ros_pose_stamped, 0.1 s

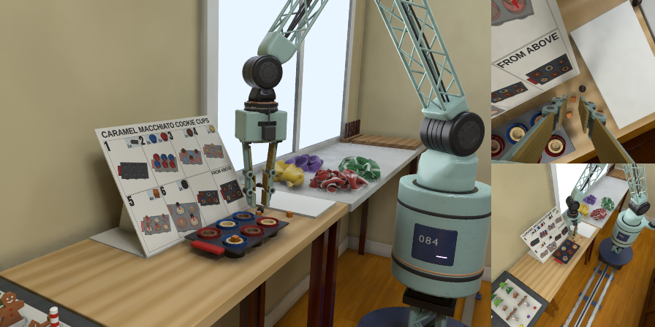R 541 -412 56, 0 0 -100, -81 59 0, 29. Base. Camera 1517 131 397, -84 -50 -21, -52 85 2
pose: {position: {x: 0.5412, y: -0.4118, z: 0.0559}, orientation: {x: -0.452, y: 0.892, z: 0.002, w: 0.001}}
gripper: {position: 0.0291}
base: {forward: 0.0000, left: 0.0000, turn_left: 0.000}

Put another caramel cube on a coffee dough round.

pose: {position: {x: 0.5407, y: -0.4110, z: 0.0389}, orientation: {x: -0.449, y: 0.894, z: -0.002, w: 0.001}}
base: {forward: 0.0001, left: 0.0000, turn_left: 0.000}
